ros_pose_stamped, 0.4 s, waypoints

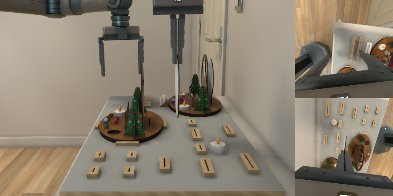R 682 -242 222, 0 0 -100, -91 42 0, 2. L 650 122 136, 0 0 -100, 98 -17 0, 128. Camera 247 -1041 343, 39 89 -24, 92 -40 -2
right_pose: {position: {x: 0.6824, y: -0.2424, z: 0.2219}, orientation: {x: 0.539, y: -0.842, z: 0.002, w: 0.000}}
right_gripper: {position: 0.0020}
left_pose: {position: {x: 0.6495, y: 0.1219, z: 0.1356}, orientation: {x: -0.766, y: -0.643, z: 0.000, w: 0.002}}
left_gripper: {position: 0.1277}

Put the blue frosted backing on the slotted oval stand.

right_pose: {position: {x: 0.6392, y: -0.1771, z: 0.2116}, orientation: {x: 0.540, y: -0.841, z: 0.001, w: 0.000}}
right_gripper: {position: 0.0000}
left_pose: {position: {x: 0.6496, y: 0.1223, z: 0.1357}, orientation: {x: -0.765, y: -0.644, z: 0.000, w: -0.003}}
